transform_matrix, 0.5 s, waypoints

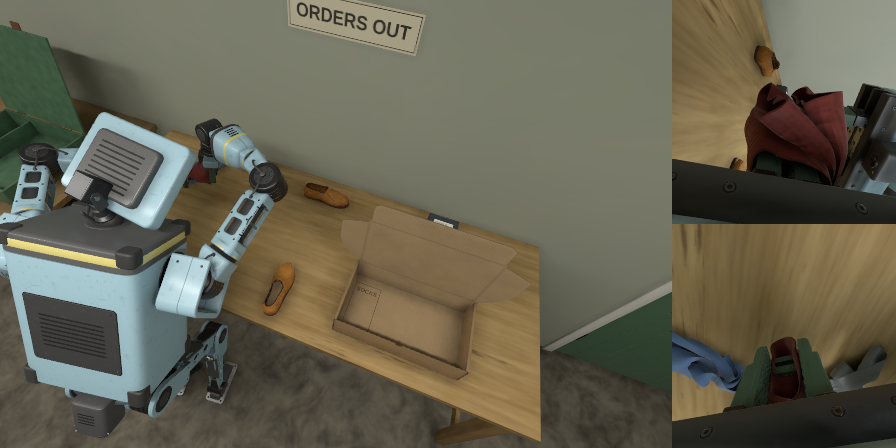R 535 -68 168, -5 16 -99, -95 -30 0, 29. L 531 -48 169, 30 -94 -17, 2 -17 98, 6. Base. Camera -269 -641 1071, 60 6 -79, 19 -98 6
right matrix: 0.299 -0.953 -0.049 0.535 -0.939 -0.303 0.163 -0.068 -0.170 -0.003 -0.985 0.168; gripper: 0.029
left matrix: 0.954 0.023 0.300 0.531 0.299 -0.174 -0.938 -0.048 0.030 0.985 -0.173 0.169; gripper: 0.006
base: 0.000 0.000 0.000

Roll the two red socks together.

right matrix: 0.299 -0.953 -0.050 0.536 -0.939 -0.303 0.163 -0.069 -0.170 -0.002 -0.985 0.168; gripper: 0.024
left matrix: 0.953 0.023 0.301 0.529 0.300 -0.174 -0.938 -0.043 0.031 0.985 -0.173 0.170; gripper: 0.008
